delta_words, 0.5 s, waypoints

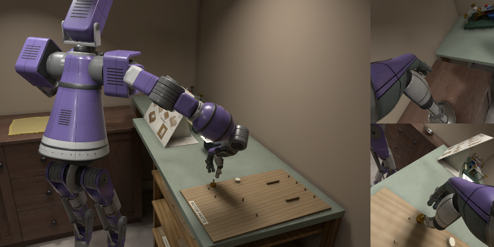R 143 647 1032, 0 100 0, -45 0 89, 28, tips 15 25 125, 24 68 125, 6 68 125, -10 40 66. L -473 479 1752, 0 100 0, -23 0 -97, 96, tips 15 12 123, 21 -106 124, 4 -106 125, -13 -107 122. Base. Camera 725, 2 39 92, 100 -4 0

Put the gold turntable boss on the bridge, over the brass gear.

R right 1 down 32 open 1t500500500i500500500r500501500 L right 0 B500500500
